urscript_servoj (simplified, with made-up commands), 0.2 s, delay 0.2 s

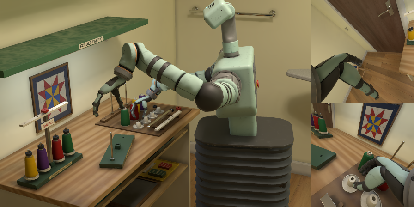R joints 24 57 -26 103 73 -51 56, 511 -248 61, 0 50 -87, 100 -1 0, 30, tips 12 18 105, 17 61 105, 4 61 105. L joints -9 103 42 104 114 -115 97, 409 521 395, 0 0 -100, -71 -71 0, 81, tips 13 10 103, 18 -89 104, 3 -90 105. Torso joints 244. Base. Camera -63 1917 948, 21 -92 -34, -98 -21 -3
right: servoj([0.4174, 1.0019, -0.4577, 1.8018, 1.2731, -0.8902, 0.9706])
right: rq_move(159)
right: set_thumb([0.012, 0.018, 0.105])
right: set_index([0.017, 0.061, 0.105])
right: set_middle([0.004, 0.061, 0.105])
left: servoj([-0.1555, 1.7918, 0.7342, 1.8075, 1.9927, -2.0032, 1.6880])
left: rq_move(0)
left: set_thumb([0.013, 0.010, 0.103])
left: set_index([0.018, -0.089, 0.104])
left: set_middle([0.003, -0.090, 0.105])
set_torso([0.244])
set_base([0.000, 0.000, 0.0000])

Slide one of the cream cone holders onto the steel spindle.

right: servoj([0.4100, 0.9126, -0.4958, 1.7577, 1.1668, -0.8587, 0.9720])
right: rq_move(241)
right: set_thumb([0.013, 0.026, 0.105])
right: set_index([0.017, 0.053, 0.105])
right: set_middle([0.004, 0.052, 0.105])
left: servoj([-0.1554, 1.7911, 0.7354, 1.8083, 1.9934, -2.0051, 1.6891])
set_base([0.000, 0.000, 0.0001])
